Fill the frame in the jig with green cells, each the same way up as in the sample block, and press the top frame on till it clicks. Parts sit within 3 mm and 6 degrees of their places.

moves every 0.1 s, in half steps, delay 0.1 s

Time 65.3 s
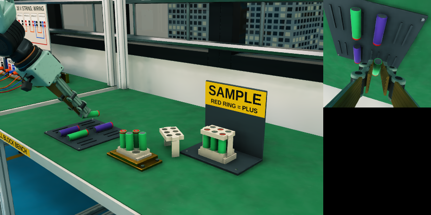C517 R429585539550580533428518567019e398425438

R534480458470500504500
R536480458470500504500
R537482455469498507500
R537484455467496507500
R540484457465496509500
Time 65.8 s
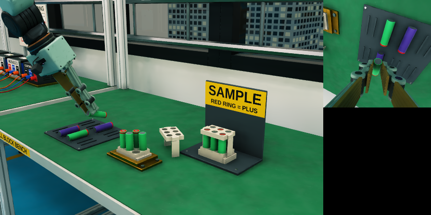C517 R438580528546588512425531558019e407420436

R540484457464496512500
R542484456465494516500
R544486458465492518500
R545488460467490519500
R545490460467490519500
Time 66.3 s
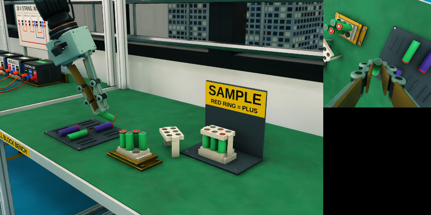C517 R449575516534593486417537541019e421422437

R547490459467492519500
R547492459468492521500
R545494460468490521500
R543498462468490521500
R541500463468490521500
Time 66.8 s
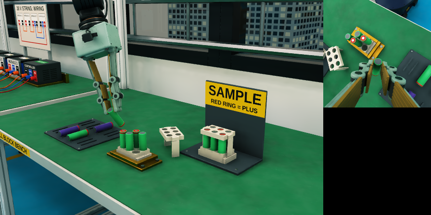C517 R461573505518591463407528523019e436430441

R539502463468490521500
R536506466468490521500
R534510466470490523500
R530516469472488522500
R525518472474490520500
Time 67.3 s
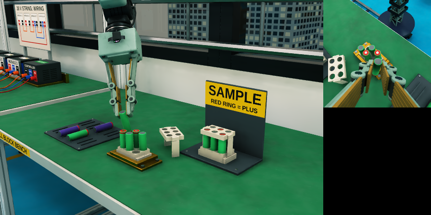C517 R471574496504580441401511508019e448447447

R516518478477492515500
R513516483482494512500
R508510490489496506500
hold
hold
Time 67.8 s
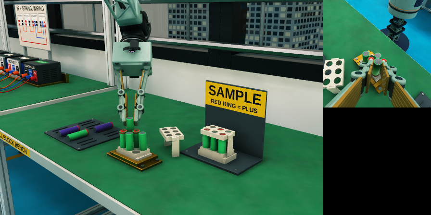C517 R475578492499570429400499501019e452460451

hold
R500506498500500502500
R499514496501500504500
R500518498
R500518500
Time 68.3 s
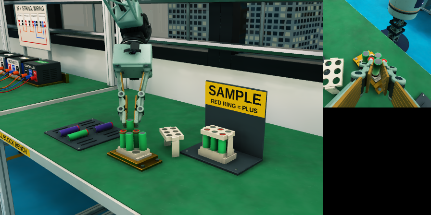C517 R474580491498571429400498501019e453461452

R500522500
R500524500
R500518500
R500512500
R500506500
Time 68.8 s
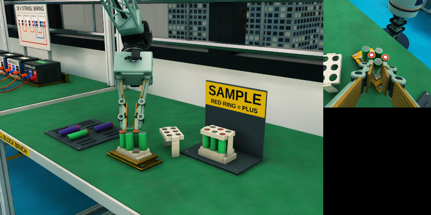C517 R474585491498570429400498501019e453465453

hold
hold
R500504500500500500510
R500504500500500500506
hold
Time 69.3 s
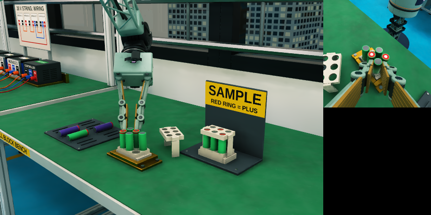C517 R474585491498570429400498501021e453466453

hold
hold
hold
hold
hold
R499492506
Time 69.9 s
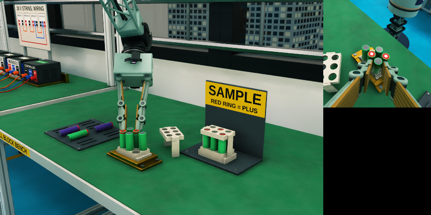C517 R474585491498570429400498501026e453465453

R499484516
R500482527502506500500
R495488536504516499510
R480494541506524499500
R461500545504528499500
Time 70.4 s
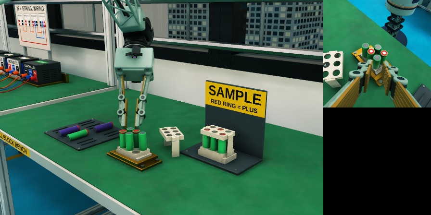C517 R473582498493572431400499508026e454469454

R445502547502532500500
R434508547502536500500
R428510544502538502500
R424512545502540502500
R423514543499540504500
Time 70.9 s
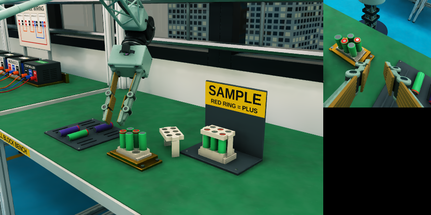C517 R457583511475574438408500538036e453479456

R425516541499540504500
R432516537499538504500
R438514534497534505500
R451516529497528505500
R461512521499522504500
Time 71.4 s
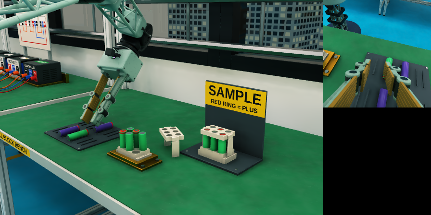C517 R438587521456572447424501565036e452486458

R480504510501514504500
R493504506501508504500
hold
hold
R500510500
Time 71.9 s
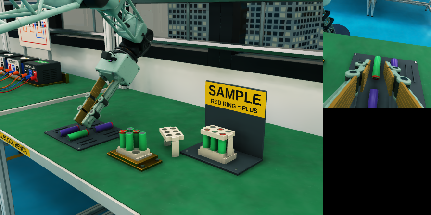C517 R435588523450571450430500571036e453486457

R498524500
R498530500
R498528500500500500495
R500520500
R500512500
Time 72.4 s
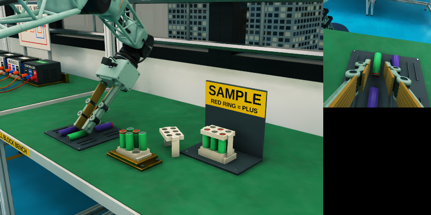C517 R434594523449570450430500571033e453491458

hold
R500502500
hold
R500500500500500500484
hold
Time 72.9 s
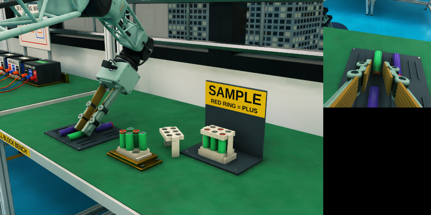C517 R434595523449571450430500571028e453491458

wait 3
R500500500500500500494
hold
hold
R500492500
R502484500502500500500
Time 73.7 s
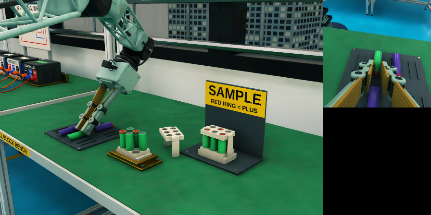C517 R434595523449570450430500571019e453491458

R512478497503498497500
R523476495507496494500
R533478491508494490500
R541476489512494487500
R548476486515490485500
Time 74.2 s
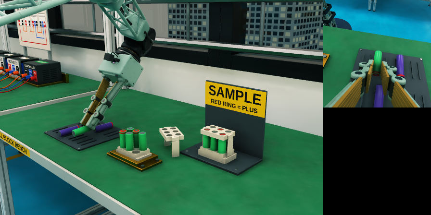C517 R441589521455576454428499569019e454476455

R555474482519488482500
R561472479522488479500
R567470478524486477500
R570470475528486476500
R572472472529484473500
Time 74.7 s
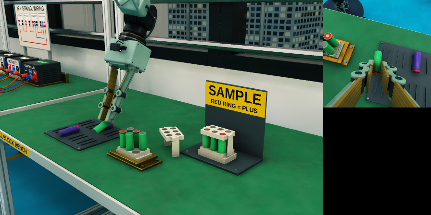C517 R458582515473590467421498561019e455445445

R573470468529484473500
R571470467527484474500
R570472463528484476500
R569474459528484478500
R563474452528484478500
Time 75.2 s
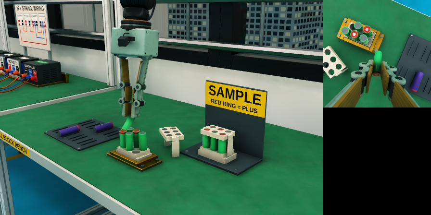C517 R478575505495600492412500548019e456414426

R556476445528484478500
R548476439526482480500
R543480434524480480500
R535484433523480483500
R527488433521480485500
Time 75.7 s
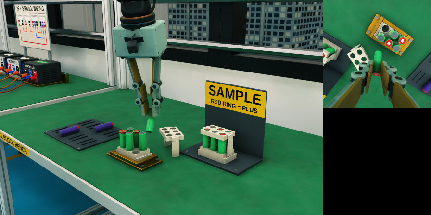C517 R491570489512597521405505532019e457392406

R518492433520482490500
R510498432521482491500
R501504436521482493500
R489510441520484496500
R477514450520484498500
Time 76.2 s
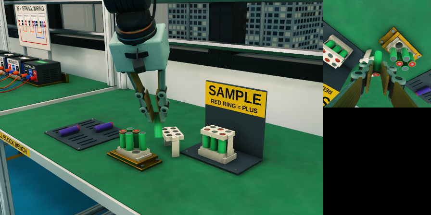C517 R492570471514589544402508517019e462385395

R472514457520484500500
R466516466521484504500
R460518478522484506500
R460520494520486508500
R465520508518488508500
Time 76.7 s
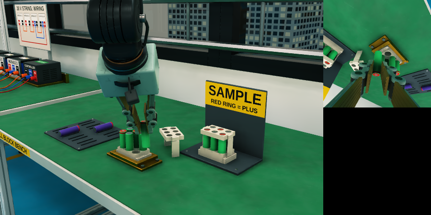C517 R483574463507578562400505505019e471391398

R473522518516492509500
R483520524516494507500
R492512518
hold
R502500500500500502500
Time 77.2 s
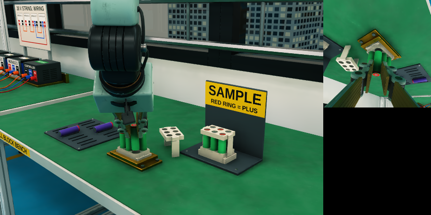C517 R479577467501571570400500501019e476399404

hold
R500500502502500500500
hold
hold
R500506500
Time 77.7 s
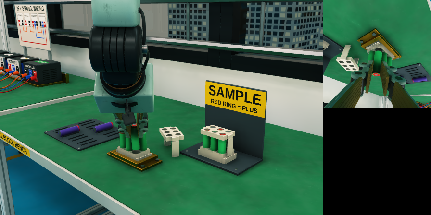C517 R479577467501571571400500501019e477400405

R500512500500500502500
R500516500
R502518498
R500522500
R500522500
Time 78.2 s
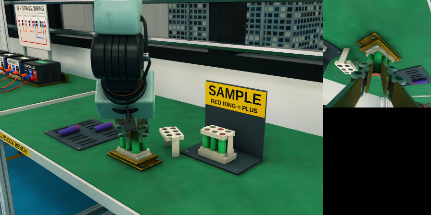C517 R479582467500571571400499501019e479404408

R500518500
R500512500
R500506500
hold
hold
hold
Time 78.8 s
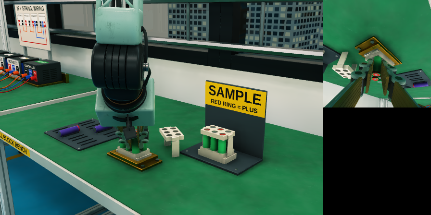C517 R479585467500571571400499501019e481407410

R500500500500500500510
R500500500500500500506
hold
hold
hold
hold
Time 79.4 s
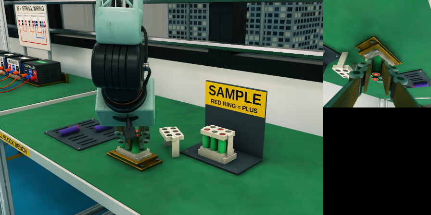C517 R479585467500571571400499501026e481407410

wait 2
R501492494
R501484485
R500474480491498496500
R502468479482496492500
R510458488475498487500
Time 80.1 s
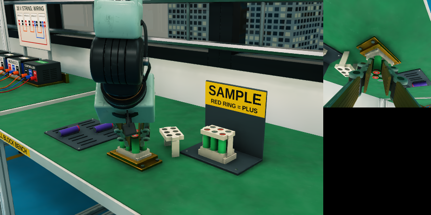C517 R479581464501573568400501500026e477399404

R520456498472498483540
R527458513470496482540
R540464522470498482540
R544476536470498484540
R546484541470496486531
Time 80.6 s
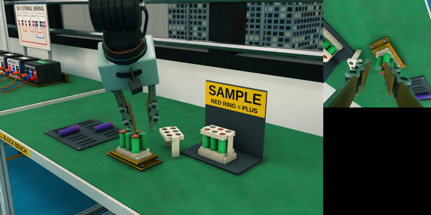C517 R487571466510587548401515494050e462384394

R537494539476496491500
R529500531484498493500
R526502527489498494500
R527500529487498499500
R530504535484496501500
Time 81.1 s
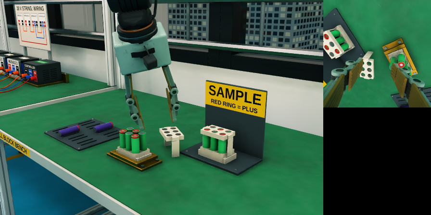C517 R494571474515594532403519488074e460387398

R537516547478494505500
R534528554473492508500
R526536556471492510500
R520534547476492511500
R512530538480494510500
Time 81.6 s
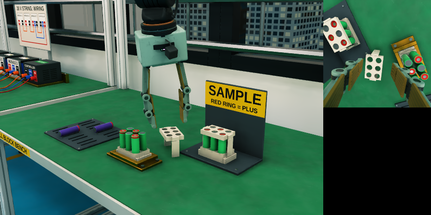C517 R502577487505599509403507478074e468404413

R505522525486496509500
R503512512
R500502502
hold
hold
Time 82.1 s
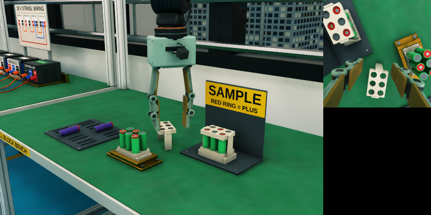C517 R504580492500600499403500475074e470411418

R493500516
R487500534
R482502541
R484502538
R486502538
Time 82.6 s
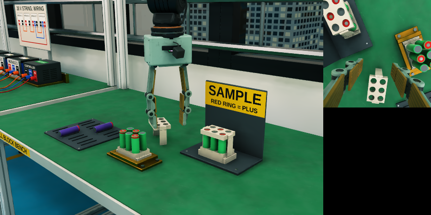C517 R501580499500600500403500475074e468414422

R486506538
R489514523
R497524507
R502534500
R502534500502498500490
